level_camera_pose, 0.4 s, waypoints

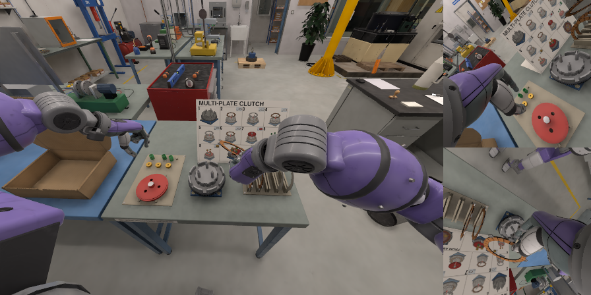R 56 324 286, -14 43 89, -46 77 -44, 0, tips 15 40 124, 25 52 125, 6 53 125, -10 42 56. L -283 364 363, -1 100 0, -45 0 -89, 22, tips 15 -21 125, 15 -72 126, 6 -43 74, -10 -40 66. Base. Head 14 45. Camera 1437, 0 70 71, 100 0 0
R514581321486543589454577456000t500500500i500500500m500500500r500500500 L429591341499600500455500411022t500500500i500500500m500500500r500500500 B500500500 E500500

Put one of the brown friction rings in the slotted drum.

R503589323474534590478589460000t504530485i495485493m499486492r500501500 L429591341500600500455500411021t500500499i500499499
